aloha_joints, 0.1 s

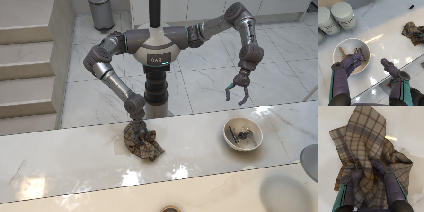R joints 117 21 46 82 102 44 -51, 471 -119 15, 43 7 -90, 26 -96 6, 1, tips 0 -10 96, 8 2 97, -8 2 97. L joints 152 36 22 80 -23 -46 61, 449 230 192, 54 -34 -77, -53 -85 0, 34, tips 0 23 96, 8 -22 96, -8 -22 96. Torso joints 235. Camera 968 -122 863, -62 9 -78, 14 99 0
[2.649, 0.628, 0.384, 1.404, -0.407, -0.811, 1.073, 0.40, 0.000, 0.023, 0.096, 0.008, -0.022, 0.096, -0.008, -0.022, 0.096, 2.042, 0.370, 0.798, 1.432, 1.788, 0.768, -0.886, 0.01, 0.000, -0.010, 0.096, 0.008, 0.002, 0.097, -0.008, 0.002, 0.097, 0.235]

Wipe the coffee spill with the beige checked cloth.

[2.648, 0.626, 0.385, 1.402, -0.406, -0.811, 1.074, 0.40, 0.000, 0.022, 0.096, 0.008, -0.022, 0.096, -0.008, -0.022, 0.096, 2.062, 0.448, 0.758, 1.457, 1.769, 0.766, -0.864, 0.00, 0.000, 0.018, 0.076, 0.008, -0.021, 0.081, -0.008, -0.020, 0.082, 0.235]
